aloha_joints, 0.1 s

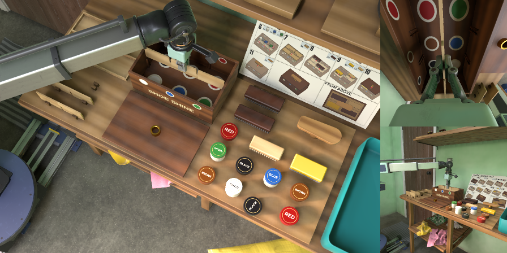R joints -45 95 236 174 0 -95 44, 660 618 126, 0 1 -100, 2 -100 -1, 3. Torso joints 588. Base. Camera 986 93 1236, -19 31 -93, 88 47 -2
[-0.791, 1.658, 0.236, 0.174, 0.002, -1.653, 0.772, 0.03, 0.588, 0.000, 0.000, 0.000]

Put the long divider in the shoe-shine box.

[-0.790, 1.634, 0.235, 0.174, 0.003, -1.629, 0.776, 0.00, 0.588, 0.000, 0.000, 0.000]
